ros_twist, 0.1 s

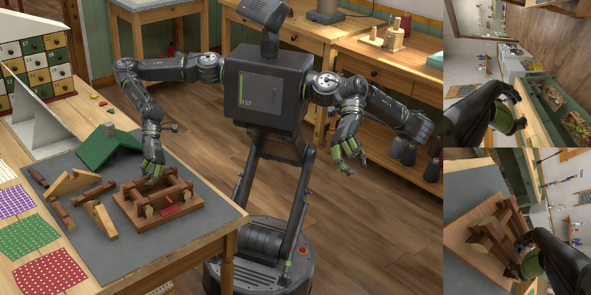R 463 -256 88, 44 -27 -86, 54 84 0, 22, tips 14 27 124, 24 64 126, 6 65 125, -10 43 56, -22 42 51. L 443 395 310, 35 61 -71, -86 50 0, 35, tips 15 -22 124, 24 -72 126, 6 -72 125, -10 -40 66, -21 -39 59. Base. Camera 1560 492 1049, -77 -34 -54, -40 92 0

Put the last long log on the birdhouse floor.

right_twist: {linear: {x: 0.000, y: 0.000, z: 0.000}, angular: {x: 0.00, y: 0.00, z: 0.00}}
right_gripper: {position: 0.030}
right_thumb: {thumb_x: -0.002, thumb_y: -0.039, thumb_z: 0.002}
right_index: {index_x: 0.001, index_y: 0.045, index_z: 0.001}
right_middle: {middle_x: 0.000, middle_y: 0.039, middle_z: 0.002}
right_ring: {ring_x: 0.001, ring_y: -0.007, ring_z: 0.011}
right_little: {little_x: 0.000, little_y: 0.000, little_z: 0.000}
left_twist: {linear: {x: 0.000, y: 0.000, z: 0.000}, angular: {x: 0.00, y: 0.00, z: 0.00}}
left_gripper: {position: 0.035}
left_thumb: {thumb_x: 0.000, thumb_y: 0.000, thumb_z: 0.000}
left_index: {index_x: 0.000, index_y: 0.000, index_z: 0.000}
left_middle: {middle_x: 0.000, middle_y: 0.000, middle_z: 0.000}
left_ring: {ring_x: 0.000, ring_y: 0.000, ring_z: 0.000}
left_little: {little_x: 0.000, little_y: 0.000, little_z: 0.000}
cmd_vel: {linear: {x: 0.000, y: 0.000}, angular: {z: 0.00}}
